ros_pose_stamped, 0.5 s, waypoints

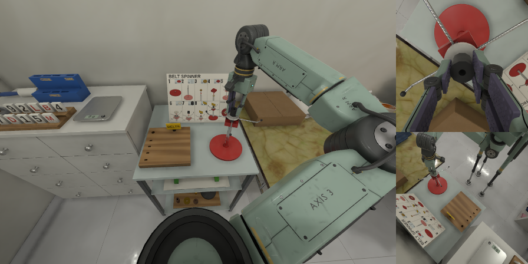R 687 -181 256, 0 0 -100, 76 65 0, 27. Base. Head -3 45. Camera 237 -4 586, 70 -4 -71, -5 -100 0
pose: {position: {x: 0.6870, y: -0.1811, z: 0.2565}, orientation: {x: -0.416, y: -0.909, z: -0.001, w: 0.000}}
gripper: {position: 0.0270}
base: {forward: 0.0000, left: 0.0000, turn_left: 0.000}
head: {pan: -0.050, tilt: 0.792}

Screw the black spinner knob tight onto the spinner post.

pose: {position: {x: 0.6870, y: -0.1811, z: 0.2555}, orientation: {x: -0.836, y: -0.548, z: -0.002, w: 0.000}}
gripper: {position: 0.0001}
base: {forward: 0.0000, left: -0.0002, turn_left: 0.000}
head: {pan: -0.049, tilt: 0.792}
